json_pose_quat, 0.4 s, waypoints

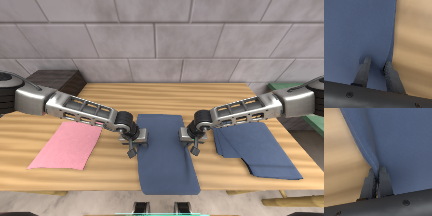R 340 -114 816, 0 16 -99, 0 99 16, 8. L 334 102 817, 1 -16 -99, 0 99 -16, 28. Base. Head 0 48. Camera 118 0 1335, 67 0 -74, 0 -100 0
{"right": {"position": [0.340, -0.114, 0.816], "rotation": [0.002, 0.002, -0.997, -0.080], "gripper": 0.008}, "left": {"position": [0.334, 0.102, 0.817], "rotation": [0.004, 0.000, 0.997, -0.079], "gripper": 0.028}, "base": [0.000, 0.000, 0.000], "head": [0.001, 0.839]}

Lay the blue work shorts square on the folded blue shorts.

{"right": {"position": [0.340, -0.113, 0.812], "rotation": [0.002, 0.002, -0.997, -0.079], "gripper": 0.005}, "left": {"position": [0.335, 0.117, 0.821], "rotation": [0.001, -0.003, 0.998, -0.064], "gripper": 0.040}}
